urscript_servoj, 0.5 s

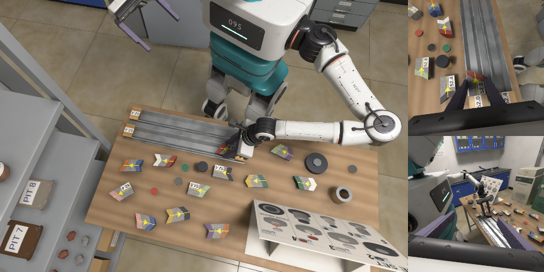R joints 19 58 21 125 -45 90 -16, 293 -187 354, 1 92 -40, 96 -11 -25, 128. L joints 88 65 -106 127 -101 53 -2, 388 168 43, 16 -36 -92, -91 -41 0, 47. Torso joints 394. Base. Camera 725 333 1032, -30 -25 -92, -61 79 -2
servoj([0.3362, 1.0069, 0.3744, 2.1885, -0.7875, 1.5756, -0.2845]) # right
rq_move(0) # right
servoj([1.5355, 1.1263, -1.8587, 2.2124, -1.7632, 0.9195, -0.0363]) # left
rq_move(161) # left
set_torso([0.394])
set_base([0.000, 0.000, 0.0000])

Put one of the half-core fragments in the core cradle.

servoj([1.5246, 1.1247, -1.8629, 2.2076, -1.7753, 0.9098, -0.0369]) # left
rq_move(119) # left
set_base([0.000, 0.000, -0.0003])
